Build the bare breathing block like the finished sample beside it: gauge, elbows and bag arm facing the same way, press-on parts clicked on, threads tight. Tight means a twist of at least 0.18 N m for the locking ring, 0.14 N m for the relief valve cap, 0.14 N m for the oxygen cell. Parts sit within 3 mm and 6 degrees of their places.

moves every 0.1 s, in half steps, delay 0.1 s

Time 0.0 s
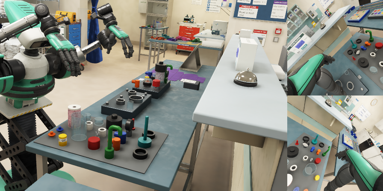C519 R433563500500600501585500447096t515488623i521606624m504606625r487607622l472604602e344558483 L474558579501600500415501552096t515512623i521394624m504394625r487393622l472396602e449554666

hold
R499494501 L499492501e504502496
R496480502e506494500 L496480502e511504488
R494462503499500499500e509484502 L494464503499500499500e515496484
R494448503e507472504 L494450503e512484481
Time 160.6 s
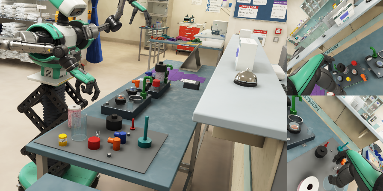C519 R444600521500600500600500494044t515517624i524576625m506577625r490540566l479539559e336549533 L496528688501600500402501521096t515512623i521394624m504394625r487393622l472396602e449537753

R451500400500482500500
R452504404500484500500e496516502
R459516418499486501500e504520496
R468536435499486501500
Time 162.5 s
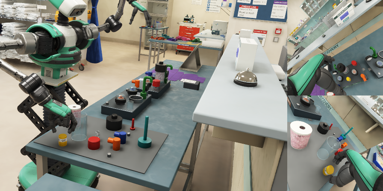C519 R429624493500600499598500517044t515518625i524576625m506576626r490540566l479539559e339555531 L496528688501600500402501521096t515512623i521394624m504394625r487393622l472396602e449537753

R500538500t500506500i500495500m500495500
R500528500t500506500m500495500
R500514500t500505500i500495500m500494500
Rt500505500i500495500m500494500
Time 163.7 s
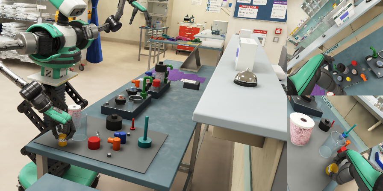C519 R429630493500600500598500517024t515528624i524567625m506567626r491540563l479539556e340555530 L496528688501600500402501521096t515512623i521394624m504394625r487393622l472396602e449537753

R500436500500496500500t501520494
R501410501500488500500m500489496r500500497l500500498
R502394504500478500500l500500498
R503388511501470501500r499500497l500500498
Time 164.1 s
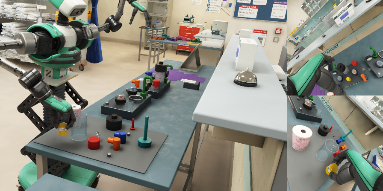C519 R429614493500600499597500525024t515528624i524567625m506567625r491540560l479540554e339554531 L496528688501600500402501521096t515512623i521394624m504394625r487393622l472396602e449537753

R509400525501468501500e518504489
R517422540500470500500
R526452563500470500500r500501499l500501499
R534478584501468501500
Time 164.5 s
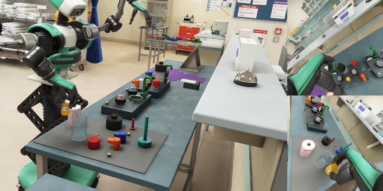C519 R432597501500600499589500546024t515528624i524567625m506567625r490540558l479540552e341554530 L497528688501600500402501521096t515512623i521394624m504394625r487393622l472396602e450538753

R541494597501466501500
R544498603500464500500r500501499l500501499
R542500605500464500500
R544500606501464499500
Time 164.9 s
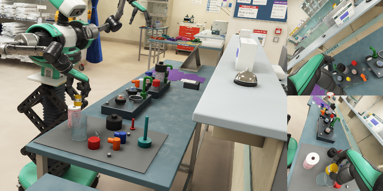C519 R441596522499600499575501567024t515528624i524567625m506567625r490541557l478541551e346554527 L496528688501600500402501521096t515512623i521394624m504394625r487393622l472396602e450538753

R544500606503464500500r500501499
R542498605503464500500
R542500605500464500500
R544500606500464500500
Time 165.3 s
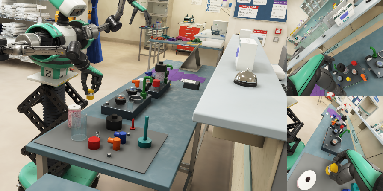C519 R451596544500600500555501584024t515528624i524567625m506567625r490542556l478542551e358555523 L496528688501600500402501521096t515512623i521394624m504394625r487393622l472396602e450538753

R542500607500464500500
R544498606501464499500
R544498606501464499500
R544498606501464499500e600500500
